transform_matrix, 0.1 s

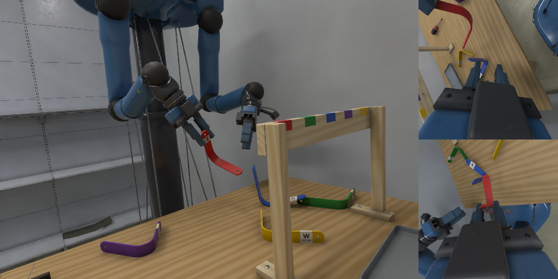R 408 -119 994, 30 46 -84, -12 -85 -51, 25. L 391 63 952, 26 -57 -78, -53 59 -61, 34. Base. Camera 978 -547 1078, -78 61 -12, 62 78 -9
right matrix: 0.947 -0.120 0.299 0.408 -0.252 -0.854 0.456 -0.119 0.200 -0.507 -0.838 0.994; gripper: 0.025
left matrix: -0.808 -0.528 0.262 0.391 -0.572 0.594 -0.566 0.063 0.144 -0.607 -0.781 0.952; gripper: 0.034
base: 0.000 0.000 0.000

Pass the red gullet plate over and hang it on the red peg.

right matrix: 0.927 -0.097 0.362 0.455 -0.234 -0.904 0.358 -0.145 0.292 -0.416 -0.861 1.001; gripper: 0.000
left matrix: -0.705 -0.654 0.274 0.400 -0.677 0.506 -0.535 0.059 0.211 -0.563 -0.799 0.959
